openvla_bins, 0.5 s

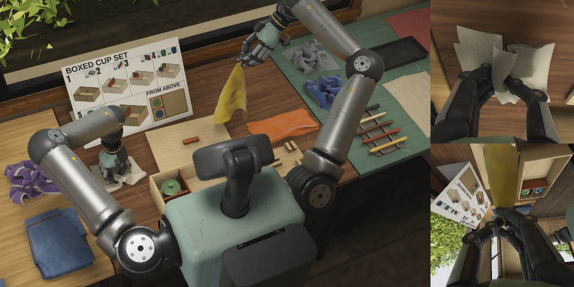R 91 -263 1714, -63 66 42, 38 73 -57, 0, tips 0 -6 145, 23 -3 145, 0 10 150, -23 -3 145. L -337 106 1857, -7 62 78, 91 -28 31, 2, tips 0 10 143, 23 -8 145, 0 -10 146, -23 -7 145. Base. Camera 1554, 5 -62 -78

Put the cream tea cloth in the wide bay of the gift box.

128 128 128 128 128 128 0 128 128 128 128 128 128 128 128 128 128 128 128 129 115 112 128 128 128 0 128 128 128 128 128 128 128 129 128 128 128 128 128 128 128
